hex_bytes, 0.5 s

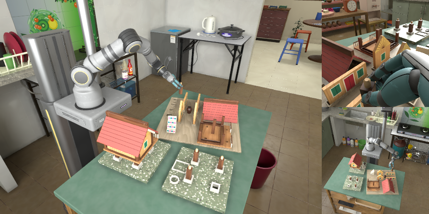R 110 514 1082, 73 68 8, 11 0 -99, 12, tips 10 27 106, 18 51 107, 3 53 107. Base. Camera 641, 0 52 85, 100 1 0

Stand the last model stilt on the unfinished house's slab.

985D896C76C97FE92FFFF800800800800800800800800800800800800
